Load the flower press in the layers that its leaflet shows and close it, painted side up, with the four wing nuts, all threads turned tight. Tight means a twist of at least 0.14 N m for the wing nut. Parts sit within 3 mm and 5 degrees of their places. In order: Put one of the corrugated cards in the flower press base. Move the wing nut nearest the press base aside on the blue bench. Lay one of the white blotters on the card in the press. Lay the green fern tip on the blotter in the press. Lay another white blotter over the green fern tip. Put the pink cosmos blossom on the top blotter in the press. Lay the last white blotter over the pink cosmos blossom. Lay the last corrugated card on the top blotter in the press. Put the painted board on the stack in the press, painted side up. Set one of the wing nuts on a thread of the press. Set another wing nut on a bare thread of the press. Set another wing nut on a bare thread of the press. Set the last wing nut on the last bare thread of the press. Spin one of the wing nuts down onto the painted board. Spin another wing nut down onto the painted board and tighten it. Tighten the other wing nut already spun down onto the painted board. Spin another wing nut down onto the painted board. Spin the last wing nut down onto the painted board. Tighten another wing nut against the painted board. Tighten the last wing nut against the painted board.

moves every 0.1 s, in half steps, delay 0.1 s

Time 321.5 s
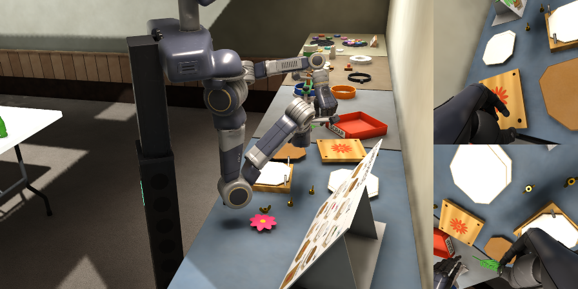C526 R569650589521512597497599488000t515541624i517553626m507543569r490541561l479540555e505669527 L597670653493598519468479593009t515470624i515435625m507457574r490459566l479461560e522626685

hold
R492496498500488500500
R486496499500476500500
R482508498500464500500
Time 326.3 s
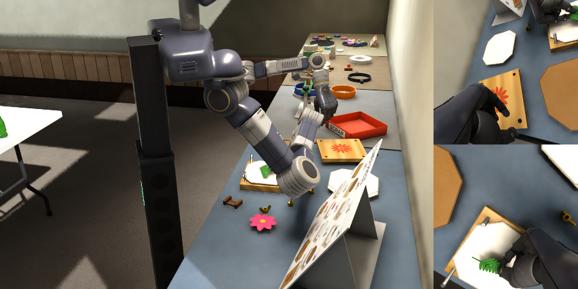C526 R542686589417549527547587485000t515541624i517553626m507543569r490541561l479540555e548647505 L597669653493598520468479593009t515470624i515435625m507457574r490459566l479461560e522626685

hold
Rt501504499i500496499m500500499
R496498501t500501500i500499500
R496496501t500499500i500501500m500500501
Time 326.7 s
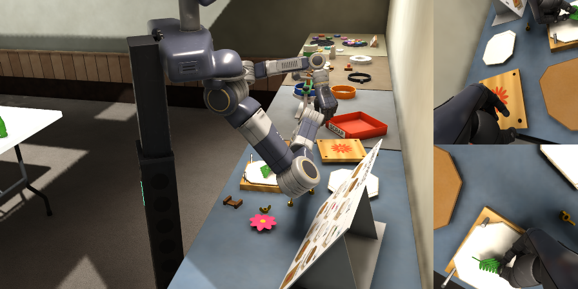C526 R543685589418549527547587484000t515541624i517553626m507543569r490541561l479540555e548647505 L597670653493598519468479593009t515470624i515435625m507457574r490459566l479461560e522626685

Rt500498500i500502500m500500501
R500494502t500497500i500503500
R500494502500500498500t500496500i500504500
R498494501501500488500t500491500i499509500m500500502r500500502l500500502
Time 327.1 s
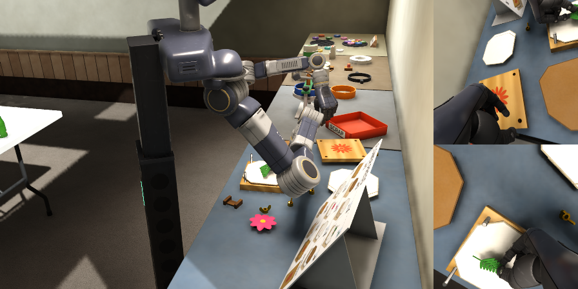C526 R542685590418549527547587485000t515539625i516555626m507543569r490541561l479540555e548647505 L597670653493598520468479593009t515470624i515435625m507457574r490459566l479461560e522626685

R496496501501500478500
R494498501503500472500m500500502r500499503
R494502501503500472500m500500502r500500502l500500502e497496487
R494504499503500472500m500500502r500500502
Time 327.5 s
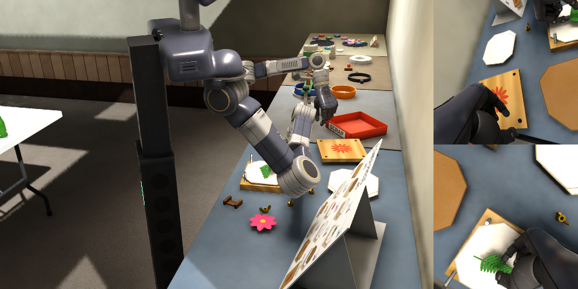C526 R542684590425560528559580485008t515530625i516564626m507543571r490541563l479540557e548647504 L597670653493598519468479593009t515470624i515435625m507457574r490459566l479461560e522626685

R496502499504500474500m500500502r500500502
R500500500504500484500l500499501
R504500501
R512498501
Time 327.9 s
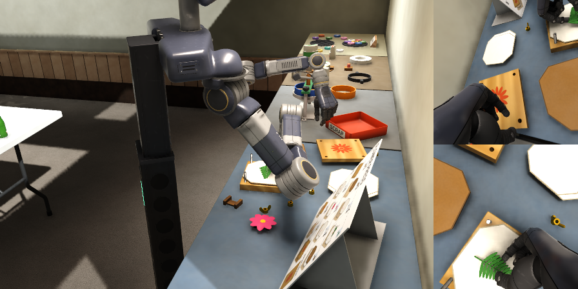C526 R542685590437571530572569487009t515530625i515564626m507543574r490540566l478540559e546646502 L597670653493598519468479593009t515470624i515435625m507457574r490459566l479461560e522626685

R518492500
R522480501498500501500
R526464502494500501500
R524450504488500499500e550466531
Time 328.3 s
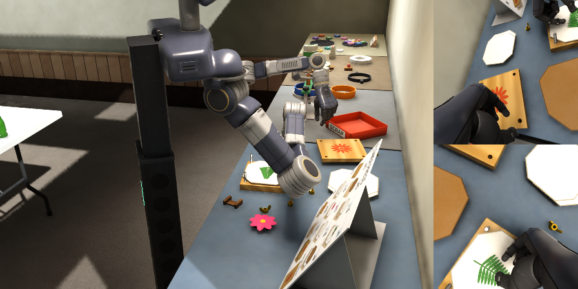C526 R546683591437572529571569487009t515530625i515564626m507543574r490540566l478539559e549645503 L597670653493598520468479593009t515470624i515435625m507457574r490459566l479461560e522626685

R517446506484500500500e558458541
R511456505484500500500e549458536
R507468504489500502500e535464525
R502484500496500501500e518478511
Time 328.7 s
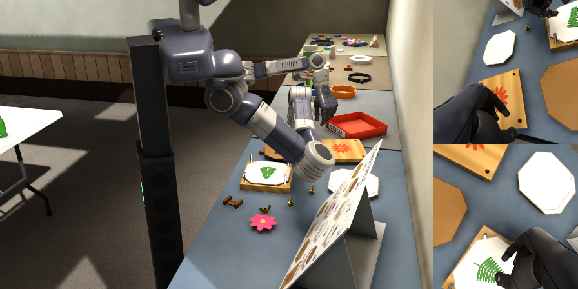C526 R551673591437574521572567479009t515530625i515564626m507543574r490540566l478539559e559637510 L597670653493598520468479593009t515470624i515435625m507457574r490459566l479461560e522626685

hold
R499498498
hold
R503500497 L499500496500502500500i500501500
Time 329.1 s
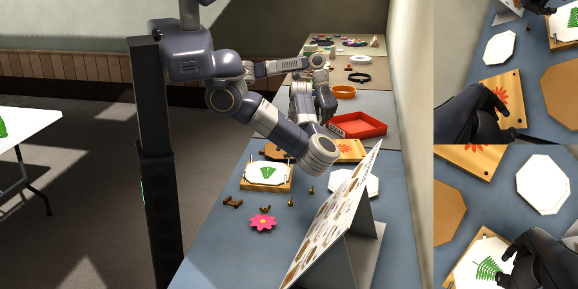C526 R551671592436575520571567478009t515530625i515564626m507543574r490540566l478539559e562634511 L597669653493598520468479593009t515470624i515435625m507457574r490459566l479461560e522626685

R520496486e510474484 L497500485504514501500t501496499i501505499m500500499r500500499l500500499
R539492474e513462470 L493502471510528502500t500498500i500502500m499500500r500501500l500501500
R559488459e505466464 L492502457514542501500t500496499i500504499l500500499
R574486450 L490504446518550502500t501494499i501505499m500500497r500500497l500500498
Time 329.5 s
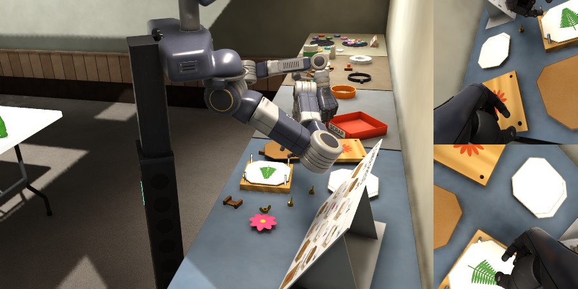C526 R556670589437575520571567478009t515530625i515564626m507543574r490540566l478539559e563630508 L596670650494597523478476595006t515468624i516438625m507457573r490459565l479461559e524625683

R579484445 L489504444518554500500t501500500i500501500m500500501r500500501l500499500
R579484445 L488506446517554498500t500497499i500504499m500500499r500499499l500500499
R578484449 L486504449517554496500t499504501i499496501m500500502r500500502l500500502
R578484449 L486504449517554496500
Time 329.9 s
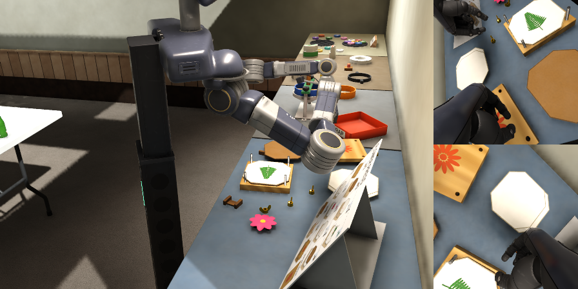C526 R573667578436574520571567478009t515530625i515564626m507543574r490540566l478539559e562625500 L595671639506593536516464592002t516466623i516441625m506457573r490460565l478461559e531622677

R580486449e506470485 L486506449516554494500e525484473
R578486449 L487506450516554492500m500500501
R573484452 L487506450515554489500
R568486457 L485506451513554489500
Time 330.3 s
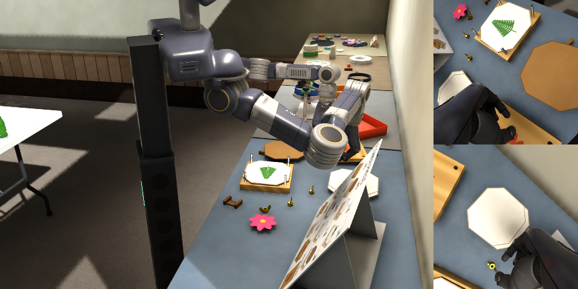C526 R591664566436574520571567478009t515530625i515564626m507543574r490540566l478539559e562620496 L593672628527587541548451573006t515468624i515438625m506457574r490460566l478461560e536620672

R551490467 L485506453511554488500
R532492479 L485506453510554486500
R513494491 L485506453510552486500
L486506455508552485500e508492492
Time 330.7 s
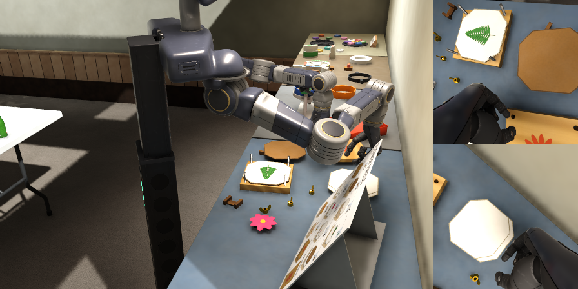C526 R603662559436574520571567478009t515530625i515564626m507543574r490540566l478539559e564616496 L592674617550580533567440543006t515469624i515438625m506457574r490460566l478461560e539619668

L488506456506554483500
R498500501 L488506456504554483500
L488506456502554484500
L488506458500554484500
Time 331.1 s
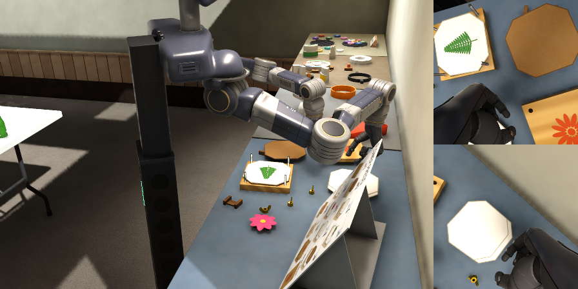C526 R603662558436574520571567478009t515530625i515564626m507543574r490540566l478539559e564616496 L590675606569571512570430511006t515469624i515438625m506457575r490460566l478461560e540619666

L489506460498552483500
L491506463498548483500
L493504471497536487500e496496509
L494502482498524493500
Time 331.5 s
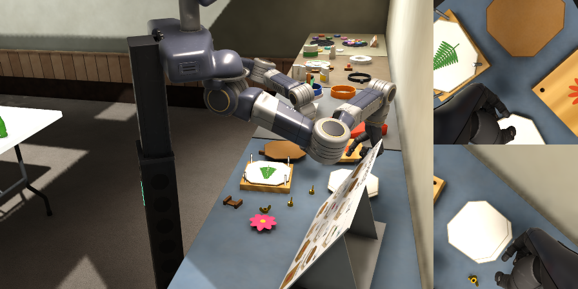C526 R603662558436574520571567478009t515530625i515564626m507543574r490540566l478539559e564616496 L589676596577562483560421486006t515469624i515438625m506457575r490460566l478461560e539620668

L496500493499512498500
hold
hold
hold
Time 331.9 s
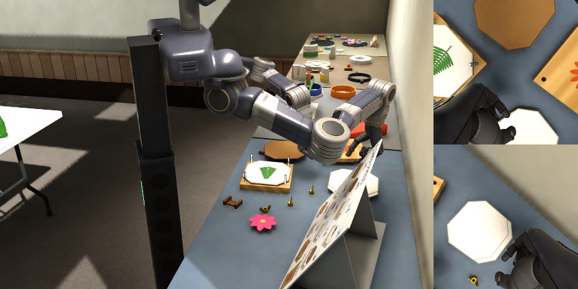C526 R603662558436574520571567478009t515530625i515564626m507543574r490540566l478539559e564616496 L588676593576559474556419480006t515469624i515438625m506457575r490460566l478461560e538619668

hold
L500498502
R497498503
hold
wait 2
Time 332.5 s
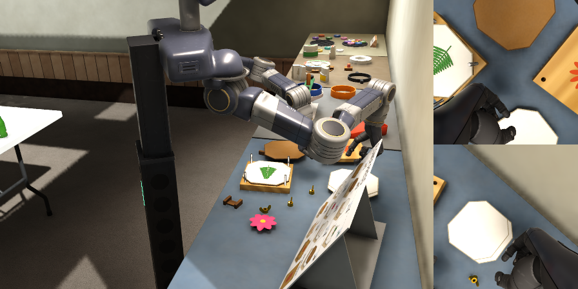C526 R603662559436574520571567478009t515530625i515564626m507543574r490540566l478539559e564616497 L588676593576559474556419480006t515469624i515438625m506457575r490460566l478461560e538619669

L501522502499502496500
L506546501498502493500
L508562500496500491500
L510564500496500491500
